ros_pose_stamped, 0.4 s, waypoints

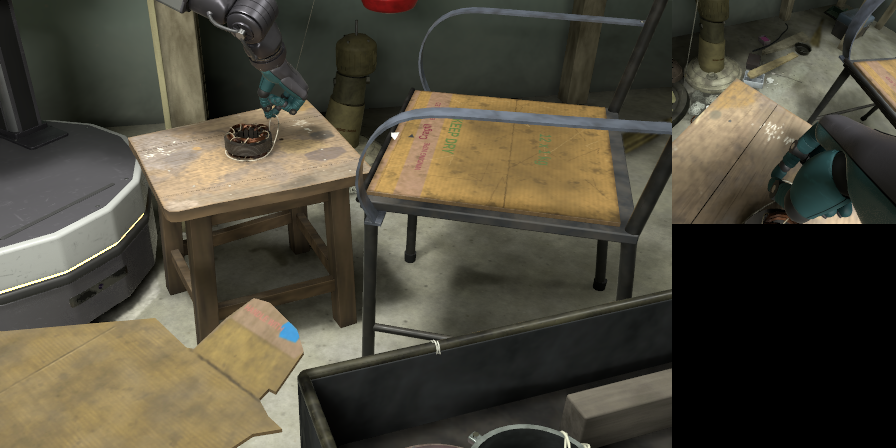R 517 303 412, -38 -11 -92, 41 87 -27, 0, tips 18 43 120, 21 54 120, 5 29 74, -8 26 70, -17 29 63. Camera 1339 -636 939, -50 69 -53, 81 58 -1
pose: {position: {x: 0.5173, y: 0.3031, z: 0.4124}, orientation: {x: -0.232, y: -0.952, z: 0.099, w: 0.173}}
gripper: {position: 0.0000}
thumb: {thumb_x: 0.0185, thumb_y: 0.0434, thumb_z: 0.1204}
index: {index_x: 0.0210, index_y: 0.0540, index_z: 0.1202}
middle: {middle_x: 0.0053, middle_y: 0.0288, middle_z: 0.0742}
ring: {ring_x: -0.0080, ring_y: 0.0263, ring_z: 0.0701}
little: {little_x: -0.0171, little_y: 0.0291, little_z: 0.0628}

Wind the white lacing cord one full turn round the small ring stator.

pose: {position: {x: 0.4855, y: 0.2975, z: 0.3971}, orientation: {x: -0.163, y: -0.958, z: 0.135, w: 0.193}}
thumb: {thumb_x: 0.0196, thumb_y: 0.0508, thumb_z: 0.1173}
index: {index_x: 0.0208, index_y: 0.0454, index_z: 0.1166}
middle: {middle_x: 0.0054, middle_y: 0.0285, middle_z: 0.0750}
ring: {ring_x: -0.0084, ring_y: 0.0262, ring_z: 0.0683}
little: {little_x: -0.0162, little_y: 0.0294, little_z: 0.0637}
